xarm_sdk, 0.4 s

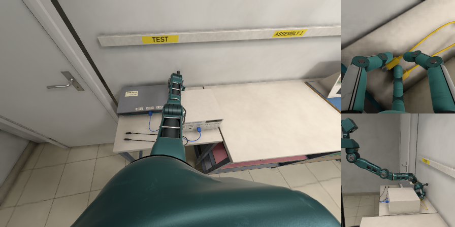R 705 -280 828, 14 -40 -91, -94 -33 1, 23, tips 0 -20 153, 18 10 152, -16 9 152. Base. Head -17 55. Camera 99 -21 1467, 55 -17 -82, -30 -96 0
arm.set_servo_cartesian([705.4, -279.7, 828.3, 179.6, -25.0, -70.4])
arm.set_gripper_position(133)
arm.move_thumb(0.0, -20.4, 152.6)
arm.move_index(17.5, 10.1, 152.3)
arm.move_middle(-16.4, 9.5, 152.3)
base.move(0.0, 0.0, 0.0)
head.move(-17.2, 55.0)

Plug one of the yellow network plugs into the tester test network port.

arm.set_servo_cartesian([705.1, -279.2, 820.7, 179.7, -25.0, -70.5])
arm.set_gripper_position(141)
arm.move_thumb(0.0, -20.6, 152.7)
arm.move_index(17.3, 10.0, 152.9)
arm.move_middle(-17.9, 9.8, 152.8)
base.move(0.1, 0.0, 0.0)
head.move(-17.0, 54.9)
